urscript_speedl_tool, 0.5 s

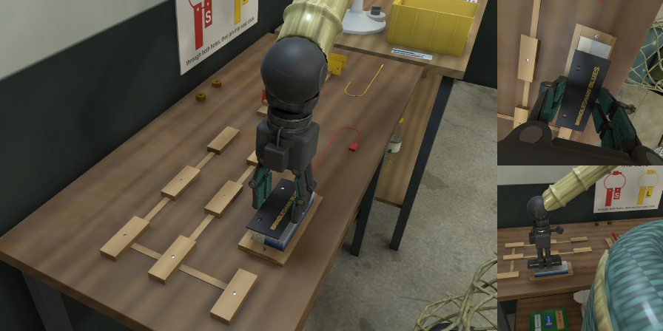R 67 504 563, 0 100 0, 89 0 -46, 55. Camera 580, 2 61 79, 100 -3 0

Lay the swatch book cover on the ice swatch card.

speedl(in_tool([0.042, 0.001, 0.015, 0.00, 0.00, 0.00]), a=5)
rq_move(156)
